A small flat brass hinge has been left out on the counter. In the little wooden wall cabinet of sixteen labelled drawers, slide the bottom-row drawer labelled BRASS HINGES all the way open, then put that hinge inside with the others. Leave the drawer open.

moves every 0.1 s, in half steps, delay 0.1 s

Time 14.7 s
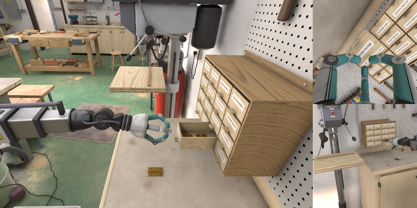C531 R515602364596528503526407525021t500482633i516510632m484509633e431585359

R483554490457484526500
R485554489457482526500
R485552489457480526500
R483550490458478528500
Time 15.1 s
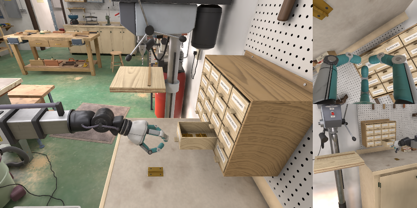C531 R511613362589546503537425555021t500482633i516510632m484509633e431585358

R483550490459476528500
R483548490461474527500
R484546492462472529500
R483544490464470528500
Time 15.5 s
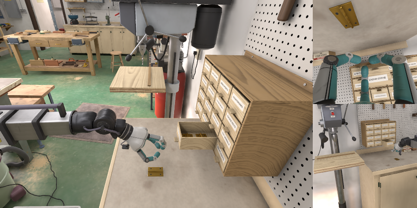C531 R507623360578562503536451579021t500482633i516510632m484509633e434585356

R485542489466468527500
R484542487468468526500
R485538489468466528500
R485536491470464527500
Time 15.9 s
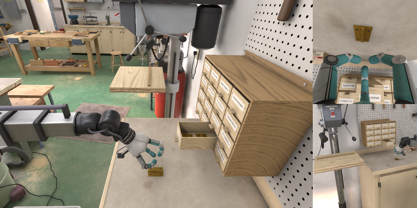C531 R503632358564577503523478595021t500482633i516510632m484509633e439585354

R486532493475466523500
R488526492481472521500
R489520494485478517500
R493514494490482513500
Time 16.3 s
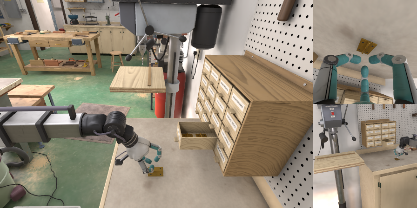C531 R501638356551586503504494600021t500482633i516510632m484509633e444585353

R494510496493486509500
R497506497494490507500
hold
hold
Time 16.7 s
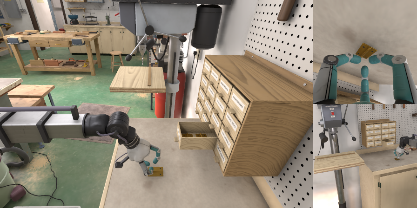C531 R500639356547588503497498600021t500482633i516510632m484509633e446585352

hold
R509508501499500509500
R517516504499500518500
R524524505499500529500
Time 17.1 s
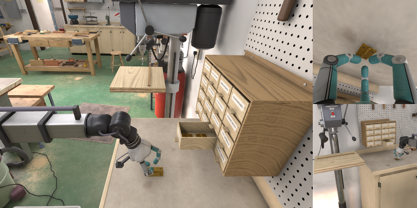C531 R501641356542591502497499600021t500482633i516510632m484509633e450585353

R521524504499498535500
R519522503498498538500
R513518501498500538500
R507512501497500534500
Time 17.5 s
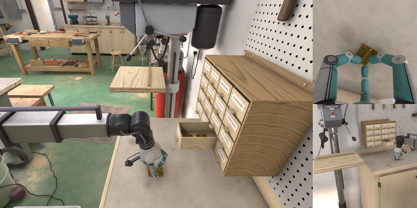C531 R504645357518598502497499600021t500482633i516510632m484509633e468585354

R504508500497500529500
R503504501498500522500
R503500501500500515500
hold
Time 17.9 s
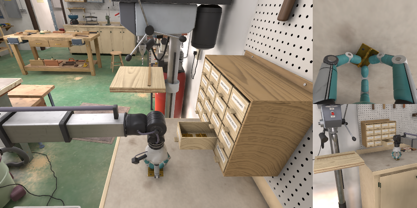C531 R504646357501600500497500600021t500482633i516510632m484509633e478585355

hold
hold
R500502500
hold
R500502500
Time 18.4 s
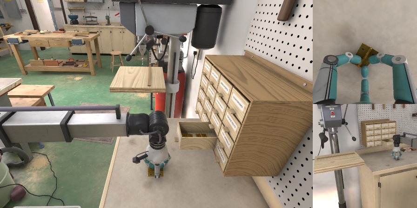C531 R504647357501600500497500600021t500482633i516510632m484509633e479585355

R500504500
R500506500
R500508500
R500508500
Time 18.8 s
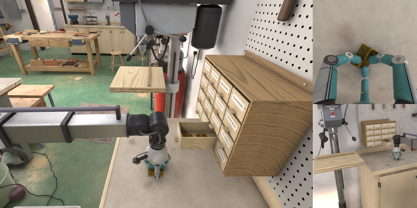C531 R504647357501600500497500600021t500482633i516510632m484509633e479586355

R500510500
R500500500e500498500
Rm500500501
Rt500498502i502500502m500501502
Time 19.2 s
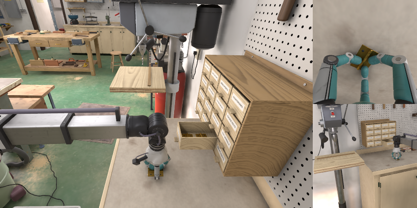C531 R504648357501600500497500600020t500483632i515509632m484509632e479586355

hold
hold
Rt500500501i500499501m501500501
Rt500504500i496498500m504498500
hold
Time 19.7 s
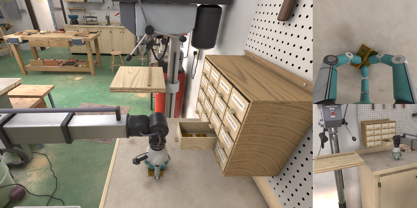C531 R504648357501600500497500600019t500483632i515509632m485509633e479586355

Rt500504500i496498500m504497500
Rt500504500i496498500m504498500
Ri496498501m504498501
Rt500499500i496498500m504498500
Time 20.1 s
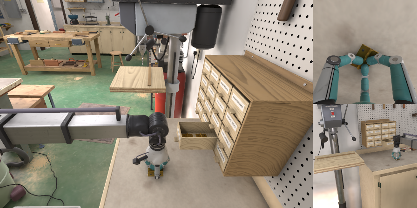C531 R504648356501600500497500600008t500488632i510506632m490506632e479586355

Ri496498500m504498500
Ri496497500m504497500
Rm504497500
Ri500499500m500499500
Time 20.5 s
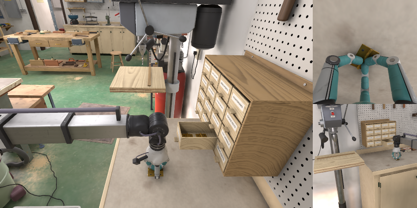C531 R504648357501600501496500600004t500486632i507504633m493503633e479586355

Rt500502499i498499498m503499498
Rt500504498i496498496m504498496
Ri496498497m504498497
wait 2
R500498500
R500490500e500490500
R500478500e500478500
